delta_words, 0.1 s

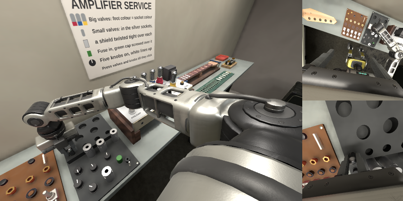R -331 454 249, -1 100 0, 74 0 67, 21. L -351 -81 22, 0 100 0, 67 0 74, 110. Base. Head -48 38. Camera 497, 0 61 79, 100 0 0

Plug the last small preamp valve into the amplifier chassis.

R up 5 tipaway 0 close 21 L right 0 B500500500
